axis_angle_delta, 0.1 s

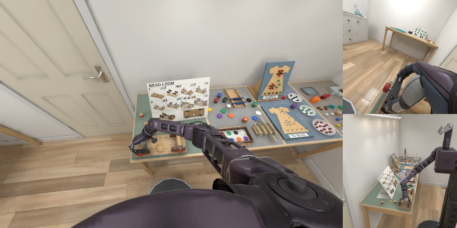R 357 144 77, -38 10 -92, 2 99 10, 62, tips 13 0 105, 20 72 106, 5 78 105, -9 36 47, -18 35 43. Base. Head -8 55. Camera 122 -12 747, 57 -8 -82, -14 -99 0

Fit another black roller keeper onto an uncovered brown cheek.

position: 0.0 0.0 -0.3; rotation: -0.38 -0.92 0.10 0.1; gripper: 4.8; thumb: -0.2 1.3 0.0; index: -0.1 -0.1 0.1; middle: 0.0 -1.0 -0.1; ring: 0.0 0.0 0.0; little: 0.1 -0.1 0.1
base: 0.0 0.0 0.0
head: -0.2 -0.1
